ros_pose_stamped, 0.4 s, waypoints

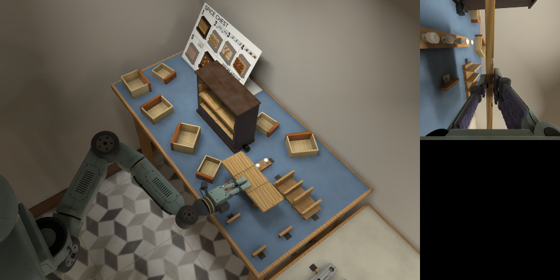R 864 -132 137, 99 -1 -14, 13 0 99, 12. Base. Camera 385 -595 1339, 34 47 -82, 81 -58 0
pose: {position: {x: 0.8638, y: -0.1319, z: 0.1368}, orientation: {x: 0.535, y: 0.530, z: 0.464, w: 0.466}}
gripper: {position: 0.0116}
base: {forward: 0.0000, left: 0.0000, turn_left: 0.000}

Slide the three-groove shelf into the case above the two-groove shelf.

pose: {position: {x: 0.8566, y: 0.0119, z: 0.1739}, orientation: {x: 0.514, y: 0.515, z: 0.487, w: 0.484}}
gripper: {position: 0.0000}
base: {forward: -0.0002, left: 0.0000, turn_left: 0.000}
